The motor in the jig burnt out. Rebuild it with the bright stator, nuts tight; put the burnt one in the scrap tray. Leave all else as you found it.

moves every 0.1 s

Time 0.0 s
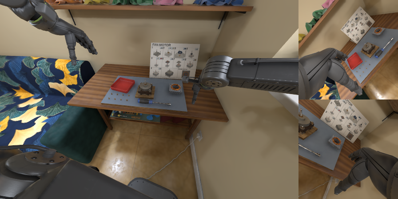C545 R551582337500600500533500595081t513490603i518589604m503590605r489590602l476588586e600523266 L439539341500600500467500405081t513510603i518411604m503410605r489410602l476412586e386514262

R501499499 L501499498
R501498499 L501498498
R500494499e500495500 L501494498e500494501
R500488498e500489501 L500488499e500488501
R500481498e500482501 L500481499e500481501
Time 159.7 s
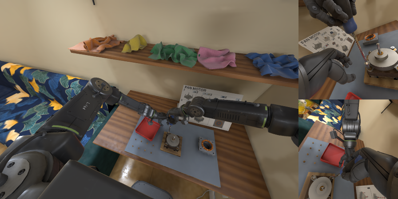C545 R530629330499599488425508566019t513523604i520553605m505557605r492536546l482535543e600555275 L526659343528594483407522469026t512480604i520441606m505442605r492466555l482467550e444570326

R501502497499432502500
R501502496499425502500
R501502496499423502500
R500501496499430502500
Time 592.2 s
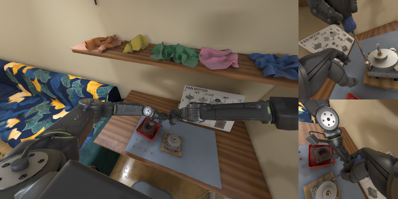C545 R531628330491599490470507595018t513522604i520550606m505556605r491536547l482535543e596544276 L527658342528594482407522471049t513492604i520430606m505430605r492466555l482467550e432589317

R500498497500454500500e481467506
R500496501501459500500e495493502
R500497501502464501500e514526495
R500498499501466501500e525551490
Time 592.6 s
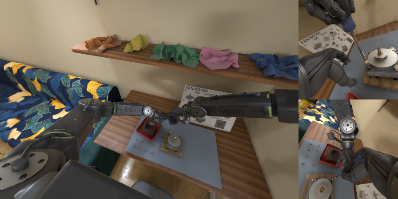C545 R532628330497599487431507572018t513522604i520550606m505556605r491536547l482535543e594539277 L528658342528594482407522470049t513492604i520430606m505430605r492466555l482467550e433589317

R502499496500464501500t499510497
R503499496500453500500
R502500496500440500500
R501500497499430501500e472540520
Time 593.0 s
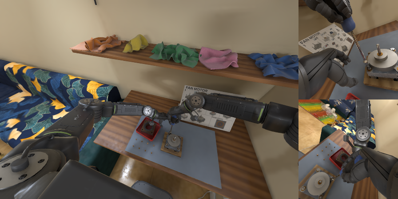C545 R532628329504599487407508536019t512522604i520550606m505556605r491536547l482535543e598557276 L527658342528594482407522471049t513492604i520430606m505430605r492466555l482467550e432589317

R500499497499427501500e460525526
R500498497499435502500
R500498498499449501500
R500500498500468500500
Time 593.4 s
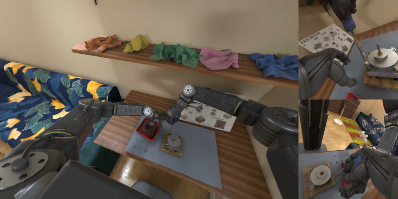C545 R533628329510599491409506460019t512522604i520550606m505556605r491536547l482535543e587564282 L527659342528594482407522471049t513492604i520430606m505430605r492466555l482467550e433589317

R500502498
R501503498
R501504499500499499500
R500503499500507499500
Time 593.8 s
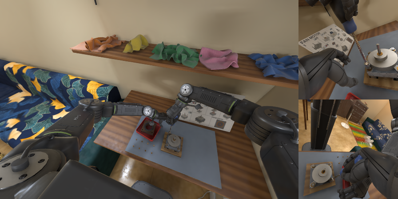C545 R533629329511599492412506452018t512522604i520550606m505556605r491536547l482535543e584565284 L527659342528594482407522471049t513492604i520430606m505430605r492466555l482467550e433589317

R499502499500518500500
R499502499501538500500
R500502500501557500500e538492478
R500502500501571500500
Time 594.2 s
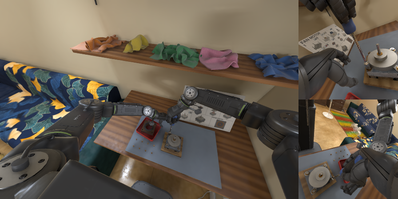C545 R533629329509599489401508493018t512522604i520550606m505556605r491536547l482535543e590564281 L527659342528594482407522471049t513492604i520430606m505430605r492466555l482467550e433589317

R500501500501576501500e535468478
R499501500501569501500
R499501500501559502500
R499501499501551502500e494458502
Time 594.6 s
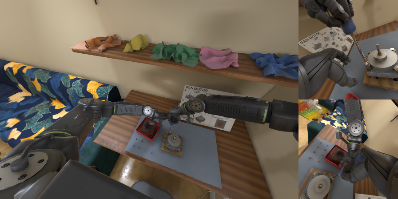C545 R532628330499599487423508563018t513523604i520551606m505556605r491536547l482535543e599552276 L527658342528594482407522470049t513492604i520430606m505430605r492466555l482467550e433589318

R499502498501549501500e501483498
R499502498501552501500e511523493
R500501500502557501500
R502501502502556501500m500491497
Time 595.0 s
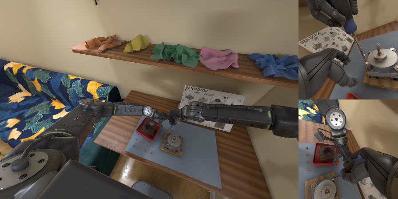C545 R531629330491599489470508595018t512523604i520551606m505557605r491536547l482535543e601553274 L527658342528594482407522471049t513492604i520430606m505430605r492466555l482467550e433589318

R502500503503551501500
R500498501e494512505
R499496500501512500500t500510498m500489496
R498495499500492499500
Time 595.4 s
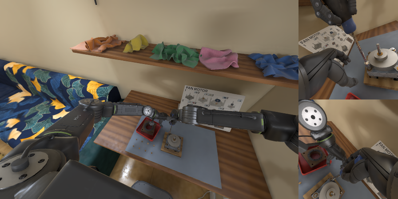C545 R532629330488599494503506600019t512522604i520550606m505556605r491536547l482535543e600559274 L527659342528594482407522471049t513492604i520430606m505430605r492466555l482467550e433589317

R499495498500479499500
R500497497500464500500m499491496
R500498496499451500500e503477497 Le501501500
R501499496499443500500
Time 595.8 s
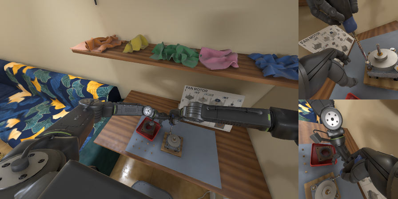C545 R531628329493599488462508592018t512522604i520550606m504556605r491536547l482535543e601555273 L527658342528594482407522471049t513492604i520430606m505430605r492466555l482467550e433589317

R501497498500443501500
R501497500501444502500e498508503
R500497499501441502500
R500498497500434502500
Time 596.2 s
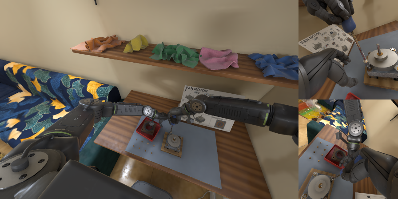C545 R532628329502599486414508551018t512522604i520550606m504556605r491536547l482535543e600555274 L527659342528594482407522470049t513492604i520430606m505430605r492466555l482467550e433589317

R500499496499428502500
R500499496499424502500e460528527
R500499497499432502500e456512529
R500498497499444501500e459498525
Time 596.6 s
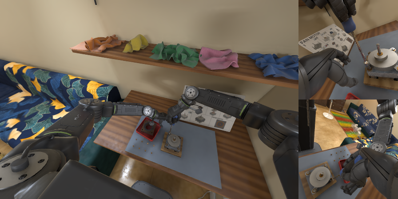C545 R533628329510599490403507475018t512522604i520550606m504556605r491536547l482535543e591564280 L527658342528594482407522471049t513492604i520430606m505430605r492466555l482467550e433589317

R500497498500462501500
R501498498500479500500e481494510
hold
hold
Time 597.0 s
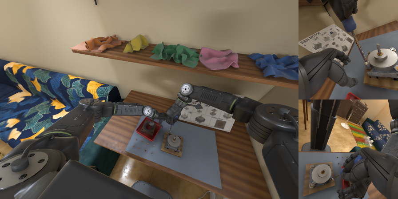C545 R533628329511599493413506452018t512522604i520550606m504556605r491536547l482535543e584563285 L527659342528594482407522471049t513492604i520430606m505430605r492466555l482467550e433589317

R501499499
hold
hold
Re499507500
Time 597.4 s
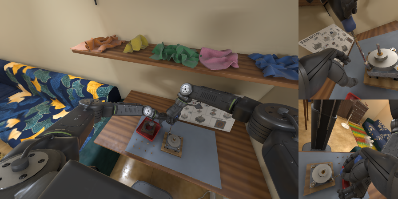C545 R533628329511599493413506451018t512522604i520550606m504556605r491536547l482535543e583563285 L527659342528594482407522471049t513492604i520430606m505430605r492466555l482467550e433589317

Re500512499
hold
R500501498
R500502499
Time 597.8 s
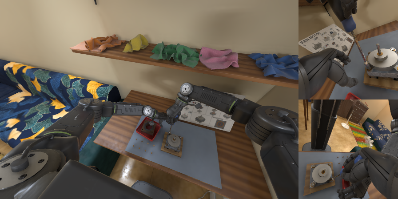C545 R533628329511599493413506451018t512522604i520550606m504556605r491536547l482535543e584565284 L527658342528594482407522471049t513492604i520430606m505430605r492466555l482467550e433589317

R500503499500500499500
R500503498500503499500
R499502498500510500500
R499501498500524500500
